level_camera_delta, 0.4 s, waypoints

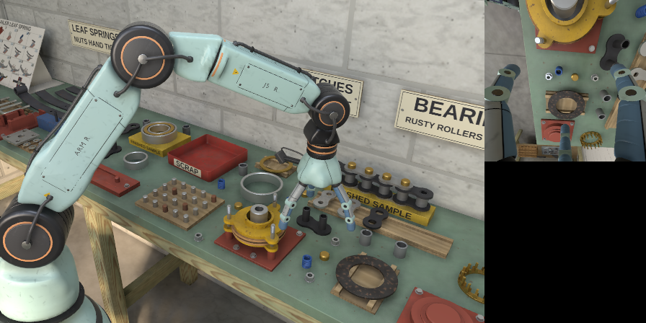R 162 565 773, 0 100 0, 88 0 48, 142, tips 0 -82 146, 71 41 147, -71 41 147. Base. Camera 707, 0 49 87, 100 0 0

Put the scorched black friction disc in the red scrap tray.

R592518447500541499500t500500500i500500500m500500500 B500500500
